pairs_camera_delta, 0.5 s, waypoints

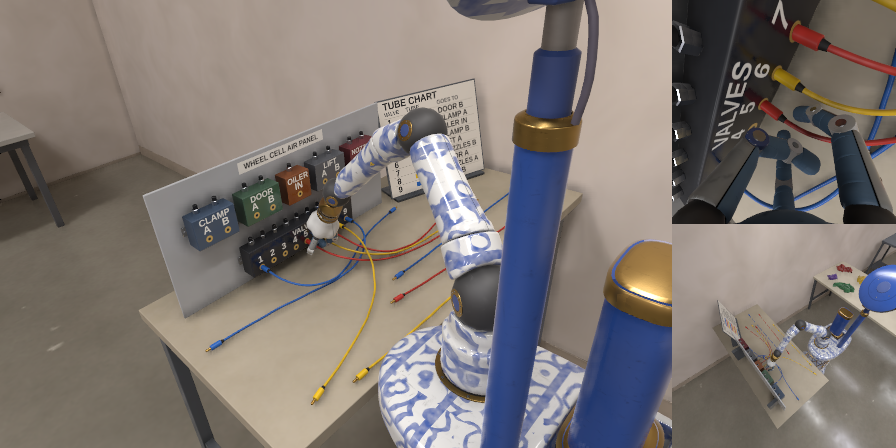R -62 58 1371, -26 55 79, 59 74 -32, 30, tips 0 28 101, 18 10 147, -18 10 147. Base. Camera 814, -9 -85 -51

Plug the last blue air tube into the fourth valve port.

position x=+32 y=-26 z=-42 rotation rx=-0.2 ry=-4.8 rz=-2.3 grip=+1 thumb thumb_x=+0 thumb_y=+1 thumb_z=+1 index index_x=+0 index_y=+0 index_z=-1 middle middle_x=+0 middle_y=+0 middle_z=+0 | base forward=+0 left=+0 turn_left=+0.0
